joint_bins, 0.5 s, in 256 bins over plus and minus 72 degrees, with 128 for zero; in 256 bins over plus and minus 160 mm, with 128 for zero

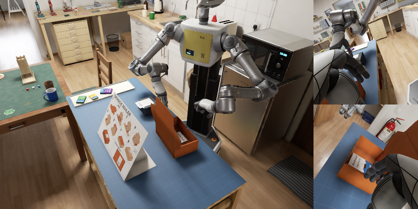R joints 40 31 -48 123 42 -78 22, 549 0 138, 2 3 -100, 57 82 3, 88, tips 10 -1 134, 25 103 136, 7 104 135, -11 105 132. L joints 34 58 -21 100 120 -92 -53, 518 279 172, -27 -23 -94, 10 96 -26, 58, tips 13 -14 134, 25 -88 135, 7 -88 135, -11 -44 71. Torso joints 803. Base. Camera 1521 669 992, -65 -48 -59, -59 81 -1

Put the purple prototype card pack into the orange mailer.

109 153 142 146 133 133 126 218 128 128 128 128 128 128 128 128 128 128 128 128 128 128 128 128 128 128 128 144 128 128 128 128 128 128 128 128 128 128 128 128 128 128 128 128
